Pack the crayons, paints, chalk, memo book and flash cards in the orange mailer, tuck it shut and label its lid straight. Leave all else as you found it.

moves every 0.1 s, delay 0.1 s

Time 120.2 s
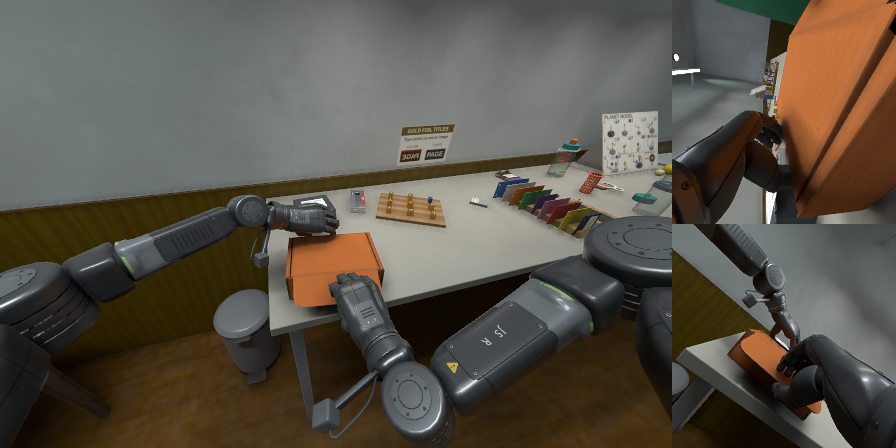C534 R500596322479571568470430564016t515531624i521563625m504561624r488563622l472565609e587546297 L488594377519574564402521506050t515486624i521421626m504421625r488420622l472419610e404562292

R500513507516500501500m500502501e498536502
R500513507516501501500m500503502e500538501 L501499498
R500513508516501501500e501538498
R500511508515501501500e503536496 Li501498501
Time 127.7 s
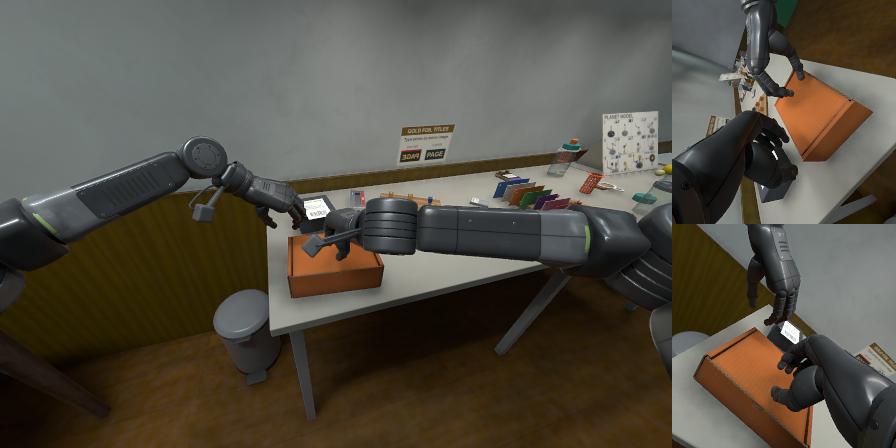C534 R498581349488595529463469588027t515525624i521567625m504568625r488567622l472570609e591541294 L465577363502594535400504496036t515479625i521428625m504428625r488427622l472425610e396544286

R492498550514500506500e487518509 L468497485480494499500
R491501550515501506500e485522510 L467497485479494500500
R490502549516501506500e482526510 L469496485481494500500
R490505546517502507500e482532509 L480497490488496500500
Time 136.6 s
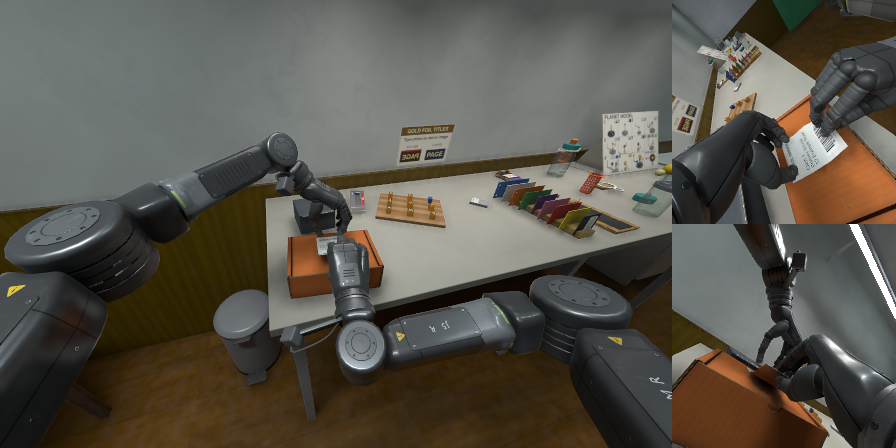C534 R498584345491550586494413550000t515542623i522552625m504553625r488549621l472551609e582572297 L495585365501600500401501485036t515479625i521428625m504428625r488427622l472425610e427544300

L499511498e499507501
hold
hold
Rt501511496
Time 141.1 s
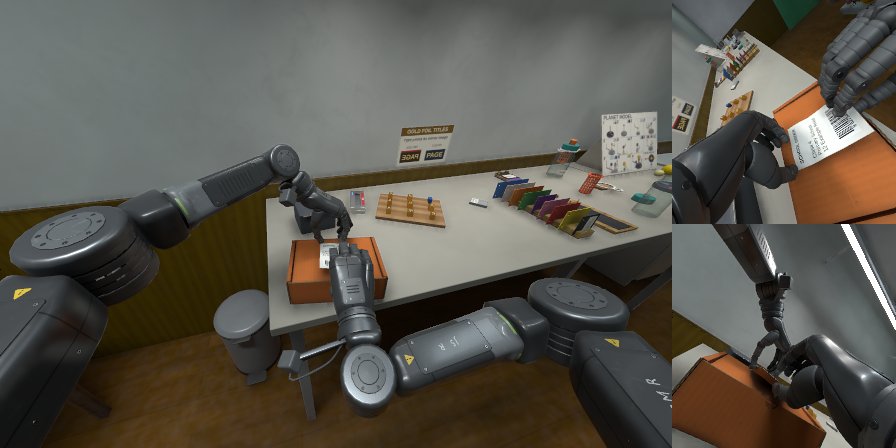C534 R499584337491550586493413549018t515530624i521563625m504563625r488564622l472566609e583573298 L495589365501600500401501484037t514479625i521428625m504427625r488427622l472425610e427546301

R500500500
R500500500
Lt498503500
hold
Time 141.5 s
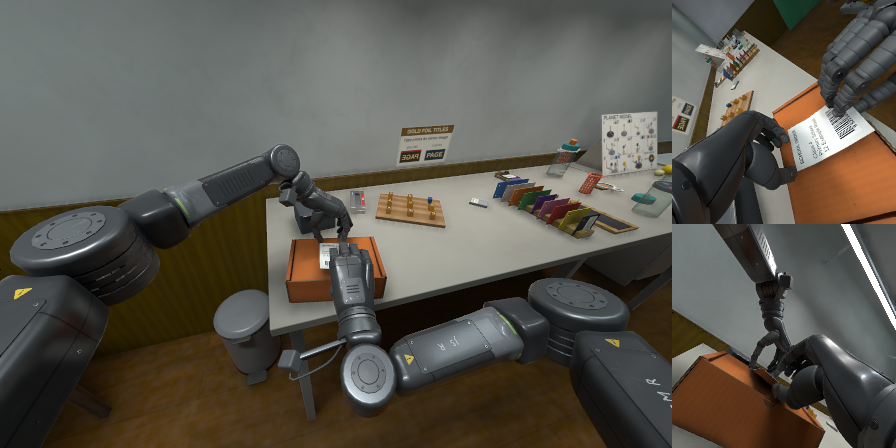C534 R499584337491550586493413550019t515529624i521563625m504563625r488564622l472566609e583573298 L495589365501600501401501484037t513479624i521428625m504427625r488427622l472425610e427546301

Lt499503500
hold
L500502499500503499500t500502500
L504495497500507499500
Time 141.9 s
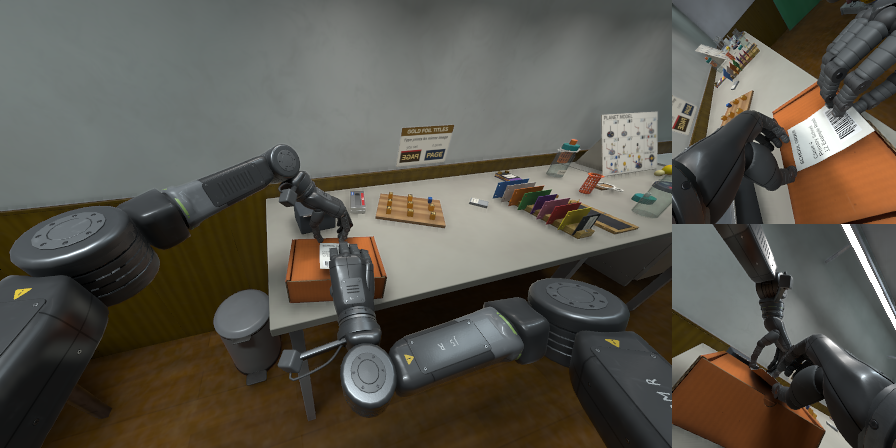C534 R499584337491550586493413550019t515529624i521563625m504563625r488564622l472566609e583573298 L495589365501600501401501484037t513480624i521428625m504427625r488427622l472425610e427546301

L507490490500507500500t500502501m501500500
L509487480500504500500t501497500i500502500m500501500
L507491475t502491499i500504499m500502499
Rt500498501 L504502476t502498500i501500500m500501500
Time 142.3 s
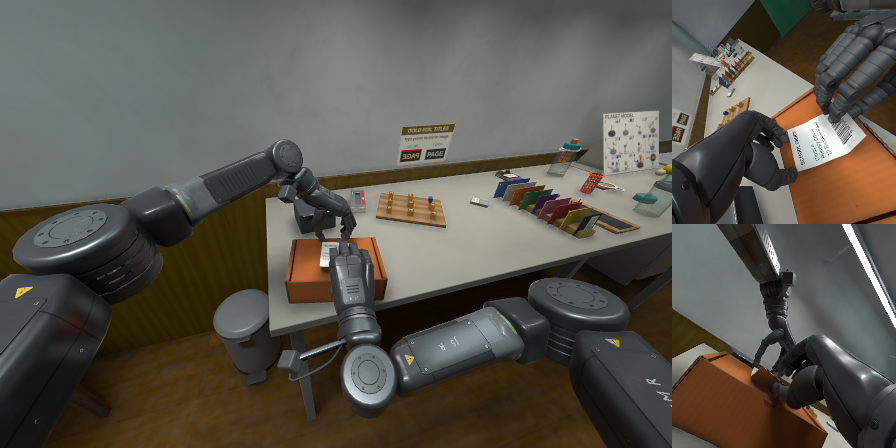C535 R499584336491550586493413549015t516533623i521563625m504563625r488564622l472566609e583573297 L498585360501600501400501491037t514480624i521427625m504428625r488427622l472425610e425544299

L502510484m500499500e489502498
Rt500498501 L501514493e495505499
L500512498i500499500m500499500e498506500
Le501504501
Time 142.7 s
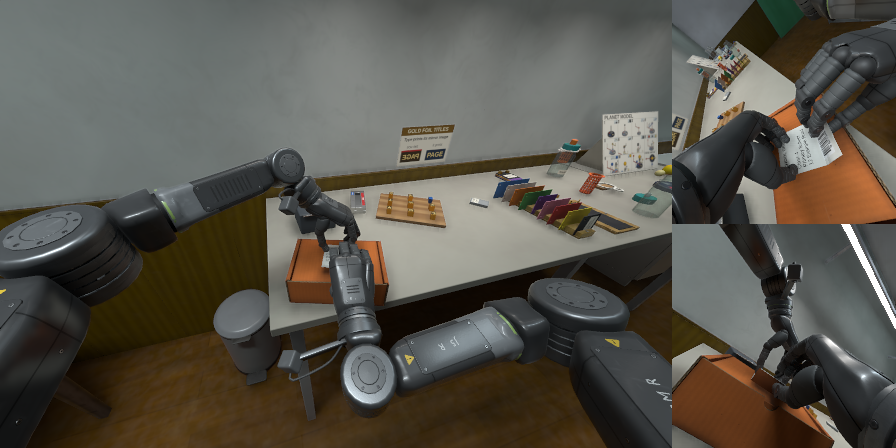C534 R499584337491550586493413550019t515529625i521563625m504563625r488564622l472566609e583573297 L499589355501600501400501492036t515479624i521428625m504427625r488427622l472425610e422545299

R500500498
R500499498
R500499496
R500499495
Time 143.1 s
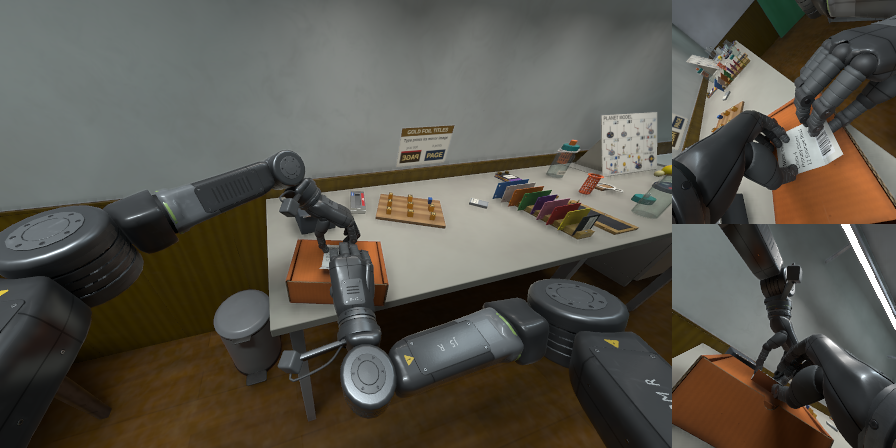C534 R499584337491550586493413550020t515528625i521563625m504563625r488564622l472566609e583574297 L499589356501600501400501492036t515478624i521428625m504427625r488427622l472425610e423545299

R500499495t500502499
hold
Rt500503498 Lm500500501
Rt499503499
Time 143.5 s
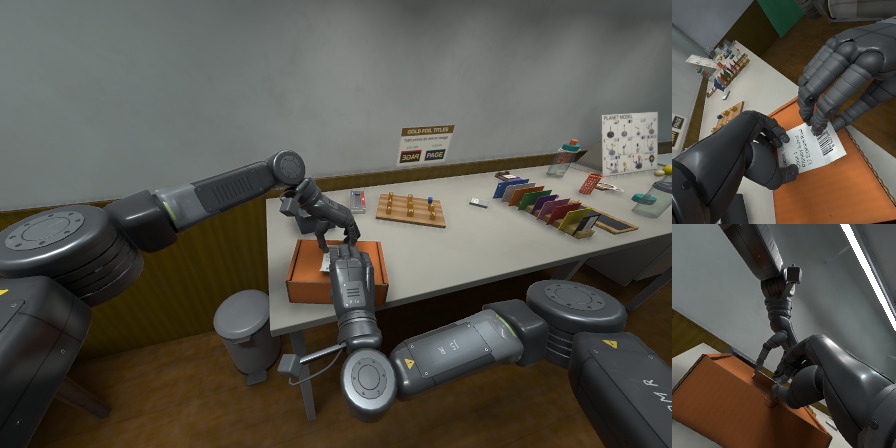C534 R499585335491550586493413549021t515527625i521563625m504563625r488564622l472566609e583574297 L499589355501600500400501492036t516479624i521428625m504428625r488427622l472425610e423545299

Rt499504499 Lt499500500
L499507499
L499508499t498500500
R500498498 L499509500
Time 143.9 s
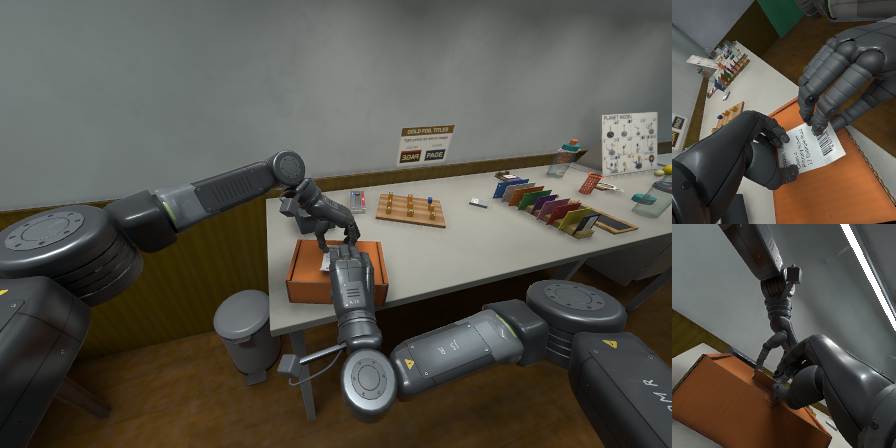C534 R499585335491550586493413549019t515529624i521563625m504563625r488564622l472566609e583574297 L499589355501600501400501492036t516479624i521428625m504428625r488427622l472425610e423545299

R500498497 L499510501
R500498496t500501500e499497502 L499510502
R500500496t500499500e498497502 Lt498500501
R499500495 L499510503
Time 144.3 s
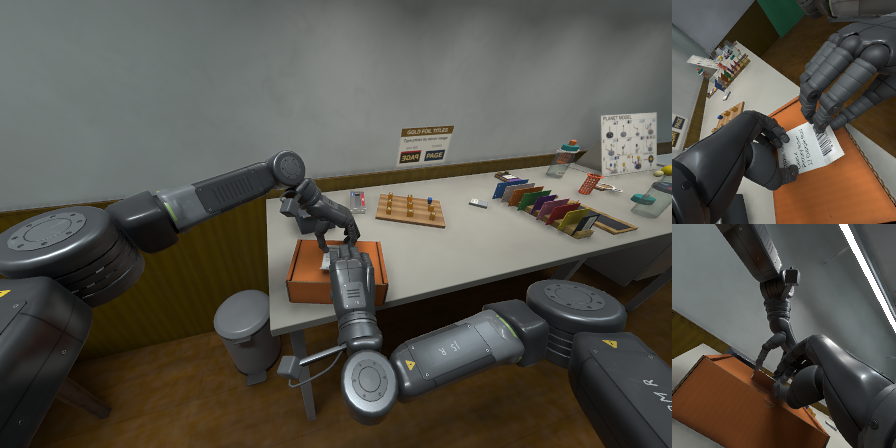C534 R499584335491550586493413549017t515531624i521563625m504563625r488564622l472566609e582574298 L499589356501600501400501492037t516479624i521428625m504428625r488427622l472425610e423545300

R500499494 Lm499499501
R500499494 L499510501t497499500m499498501
R500499493 Lt496499500
R499500492 L499510501500501499500t495499500
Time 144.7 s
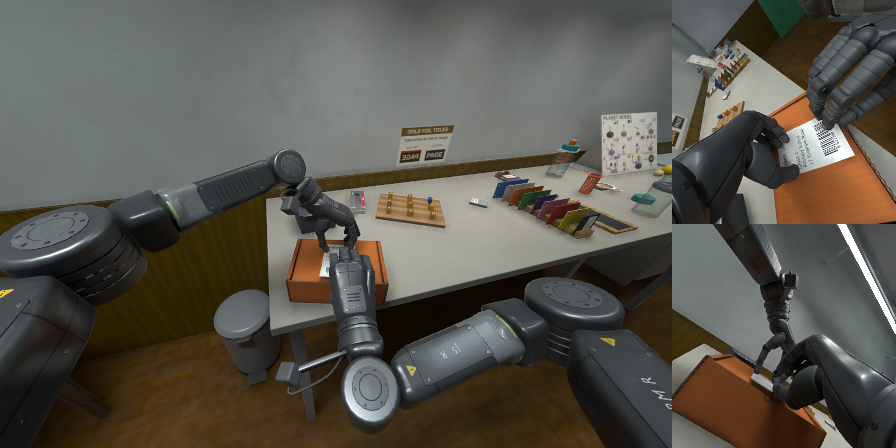C534 R499584332491550586493413549018t515530624i521563625m504563625r488564622l472566609e582574298 L499589356501600501400501491036t517479625i521428625m504428625r488427622l472425610e424545300

R499500490
R500500490e498508498
R501499493e500507498 Lt495499500m500498500
Lt494499500
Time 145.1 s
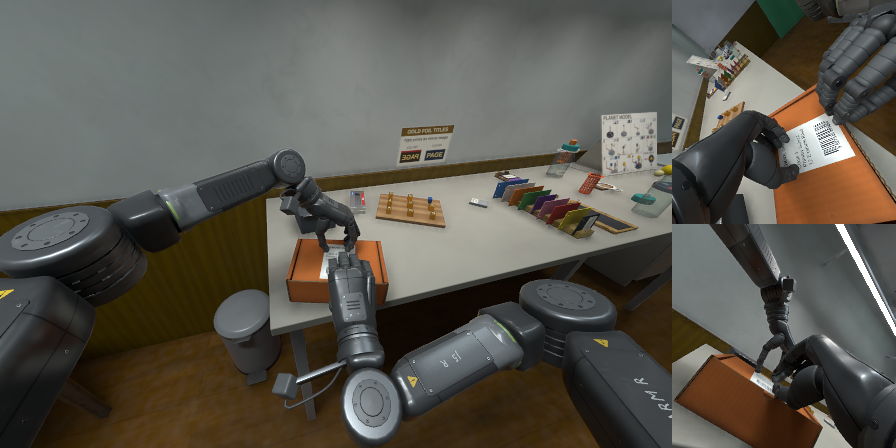C534 R499584329491550586493413550018t514530624i521563625m504563625r488564622l472566609e581575298 L499589357501600500400501492036t517479625i521428625m503428625r488427622l472425610e424545300

Lm501498500
hold
Lt493499499
R506498503496501500500
R517494508490503500500 L499509500500502499500
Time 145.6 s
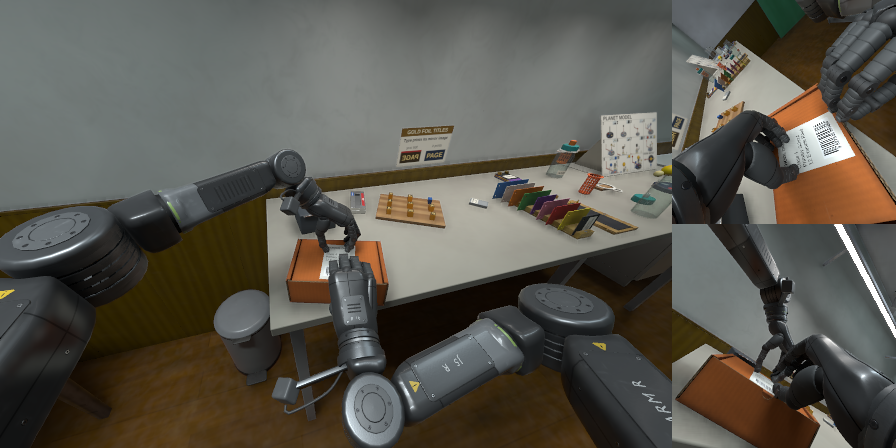C534 R499584328491550586493413549018t515530624i521563625m504563625r488564622l472566609e581576298 L499589357501600500400501492037t516479625i521428625m504427625r488427622l472425610e424545300

R526491511485505500500 L499508499500503500500
R530490512483506500500e526485493 L500507499500504500500m500500501
R530490512482506500500 L500506499499504500500
R530490513482505500500 L500505499499504499500t497501501m500500501
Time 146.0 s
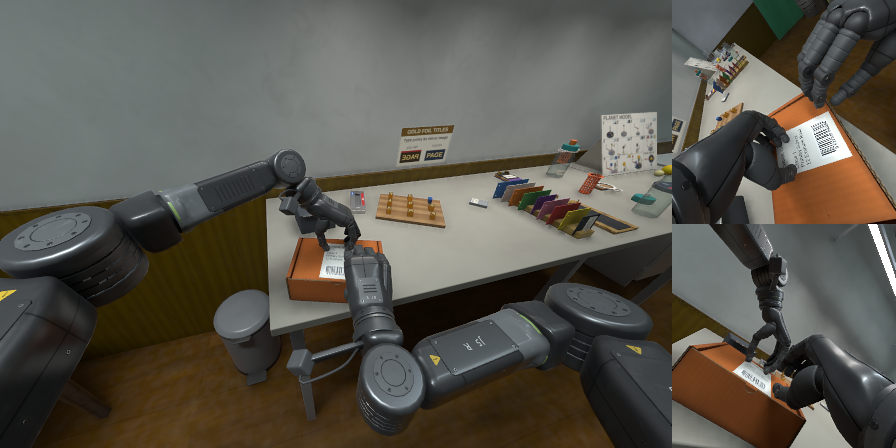C534 R509582332496566575497425566018t515530624i521563625m504563625r488564622l472566609e591571295 L499589356501600501400501495036t513478624i521428625m504427625r488427622l472425610e424546300

R528498514483505500500 L500504499500504500500
R524509515486504500500 L500504498500504500500t498501501
R517518513491503500500 L500503499500503500500t499501500
R508520510e507505494 L499503499499503499500
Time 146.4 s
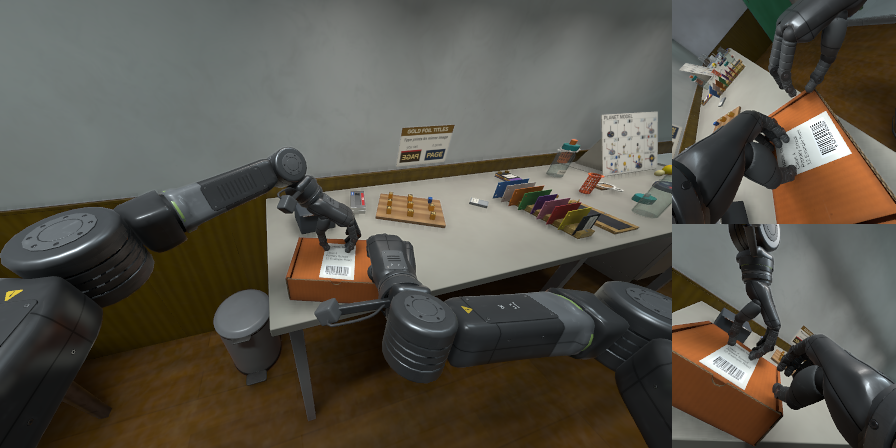C534 R519582337500580561501439580018t515530624i521563625m504563625r488564622l472566609e597569291 L499589356501600501400501499036t512478625i521428625m504428626r488427622l472425610e425546300

R502516505499501499500 L501502502500503499500t500501500
R499508502 L503502505t500501500
Rt500497501 L504502500500501500500
Rt501494502 L502502484t501500500
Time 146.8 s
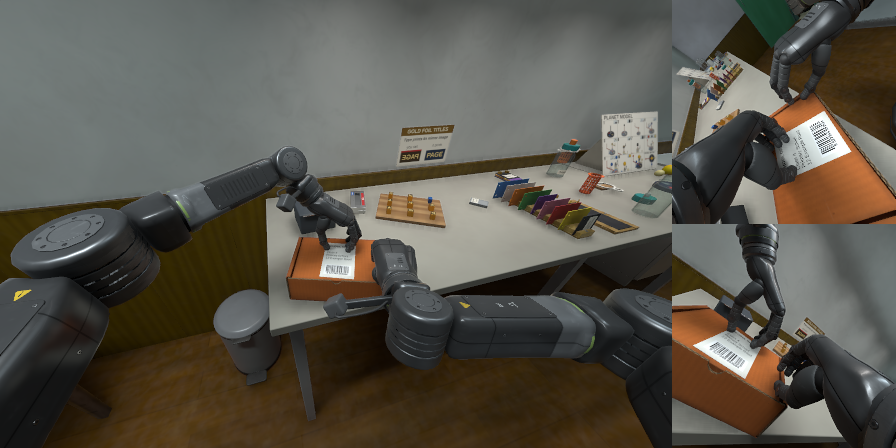C534 R521588339502582558502442582013t515535623i521563625m504563625r488564622l472566609e599571290 L500589357502600500400502503038t513480625i521428625m504427626r488427622l472425610e428547301

L500502469e473497493
R500502500500500500500t501492503 L498503462t503498500e468496491
L497503462e472495491
R499503500t501491503 L496503463t503499500e475496491
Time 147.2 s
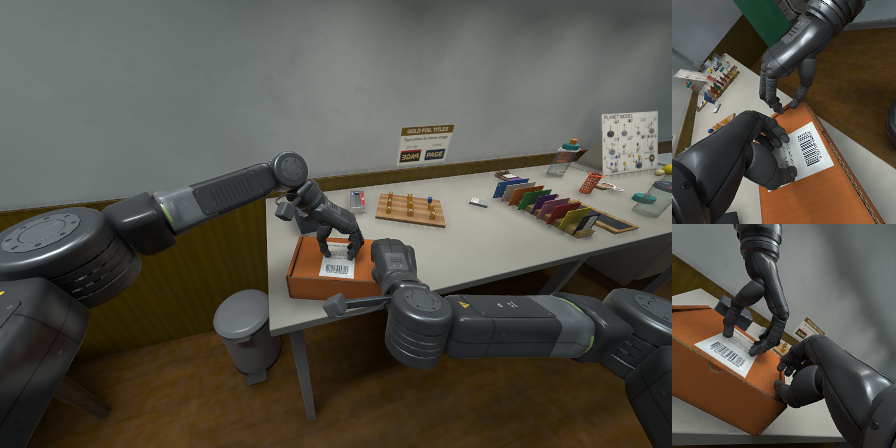C534 R521588339501582558502442582013t515535623i521563625m504563625r488564622l472566609e599571290 L501589346501600501400501503037t513479624i521428625m504427626r488427622l472425610e417545298

Rt500490502 L491502470
Rt501489502 L482502483t504500500m500500499
L479502502
Rt501488502 L486501520t502501501
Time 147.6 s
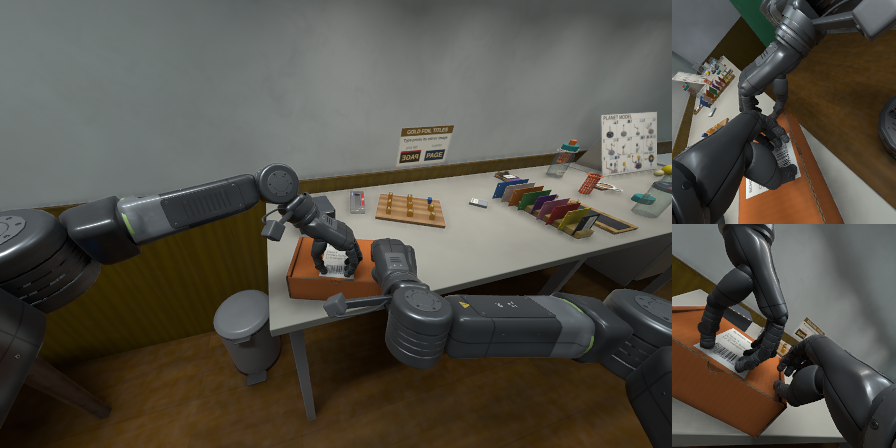C534 R521588340501582558502442582014t515534624i521563625m504563625r488564622l472566609e599571290 L497589337501600501400501503035t515477624i521428625m504427626r488427622l472425610e410544295

Rt500487502 L495500531
R500504499t500486502 L501499537t498501500
L502500537t497501500e530502511
Rt500485502 L502500537t496501500
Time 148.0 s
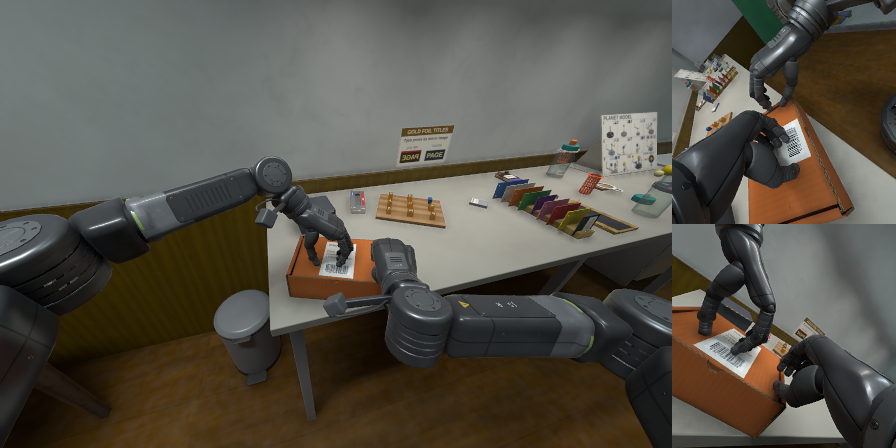C534 R521588340501581558502442581014t516534624i521563625m504563625r488564622l472566609e599571290 L494589347502600500400502503036t518478625i521427625m504427625r488427622l472425610e415546297

Rt499485503 L501500529
Rt499484503 L501500515t496501500
Rt499483503 L500501505
hold
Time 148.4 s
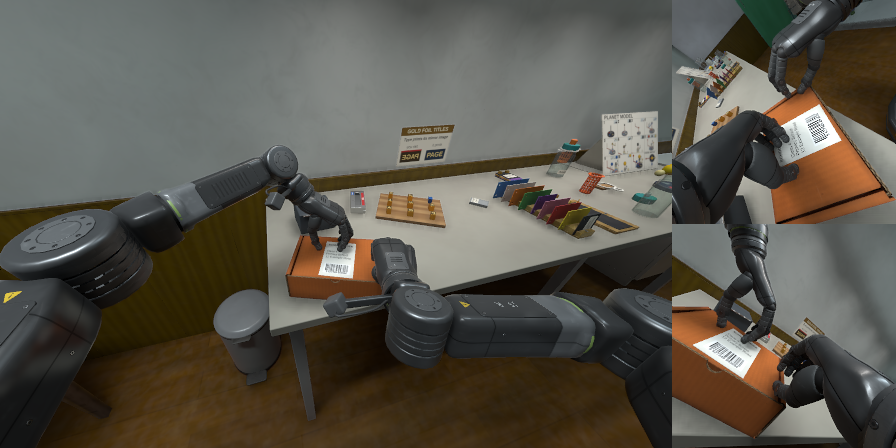C534 R521588339501581558503442581015t516533624i521563625m504563625r488564622l472566609e599571290 L495589358501600499400501503036t517478625i521427625m504427625r488427622l472425610e425547300

Rt498482502 Lt496501500
R500503499t498478502i500503500m500504500r500504500l500504500 L499499500t496505500i500497500m500497501r500497500l500496500
R500493498t498471501i500509500m500509500r500509500l500509500 L498490500t496512499i500492500m500491500r500491500l501492500
R502481498t499463499i500514500m500514500r500514500l500513500 L496479500t497517499i500489500m500488500r500488500l501491500
R511469496t499464497i500513500m500512500r500512500l501511500 L489467497t501510500m500491500
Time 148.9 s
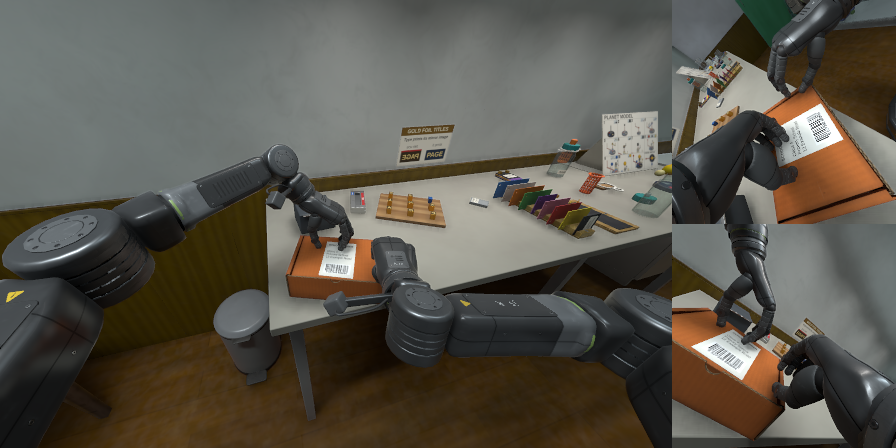C534 R521586339501582558503442582025t516527625i521567625m504567625r488567622l472570609e599570290 L495588358501600500400501503044t513483624i521424625m504424625r488424622l472422610e425546300

R522462495t499476496l500508500e520478489 L480463494t503503500l500495500
R535464492t500505500m500503500e532478478 L469464491m500499500
R543472491t501518502e540483467 L461471488t502498500e472486488
R549480490t501520502e545490457 L455479488e467490486
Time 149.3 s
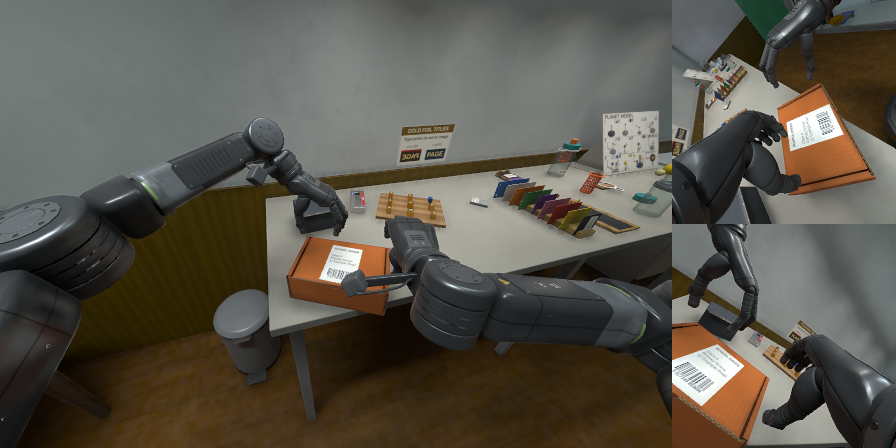C534 R529574338502582558502442582070t514494622i521579625m504579625r488579622l472582609e606563286 L488575356502600500400502503062t514492624i521416625m504415625r488415622l473413610e420540297

R547484491e543491454 L453482488
R532491493t500505500e527496468 L452484487
R514496497 L455484488
L469490492
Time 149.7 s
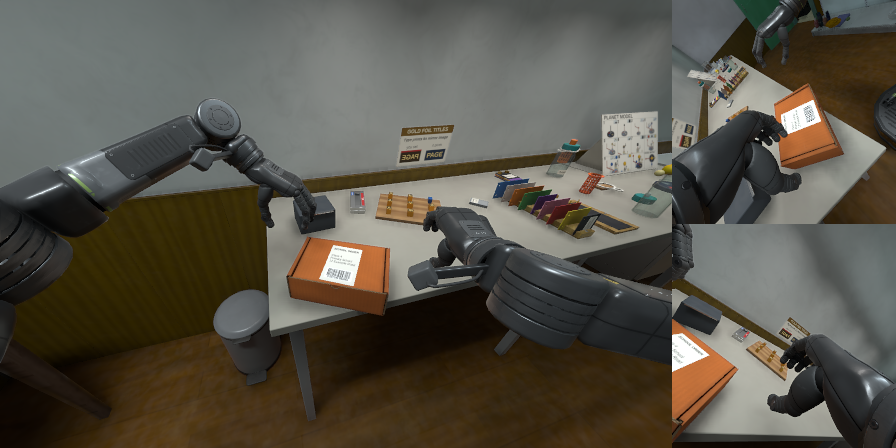C534 R546568335502582558502442582051t515513624i521580625m504579625r488579622l472582609e621559270 L470568352502600500400502503060t515491624i521416625m504415625r488415622l473413610e407537292

hold
hold
L501499499
hold
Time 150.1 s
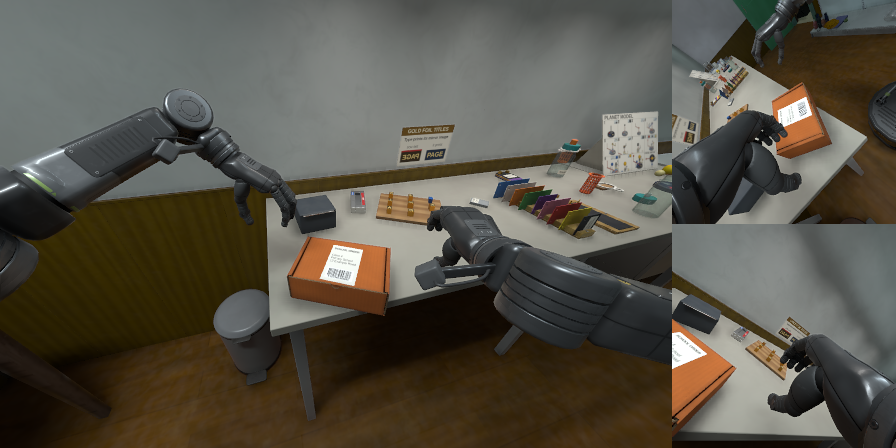C534 R547568335502582558502442582050t515514624i521580625m504579625r488579622l472582609e622559270 L462565350502600500400502503060t515491624i521416625m504415625r488415622l473413610e402537289

hold
hold
R499498498 L498499499
hold
hold
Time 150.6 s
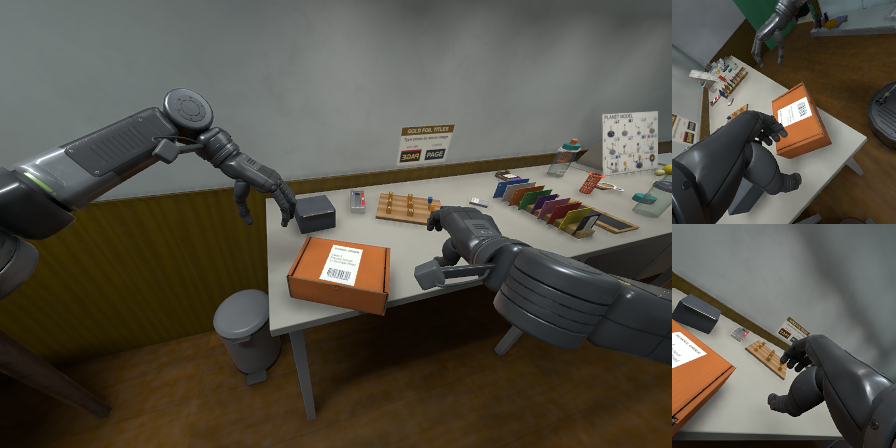C534 R547568335502582558502442582050t515514624i521580625m504579625r488579622l472582609e621559270 L462565350501600500400501503060t515491624i521416625m504415625r488415622l473413610e402537289

hold
hold
hold
hold
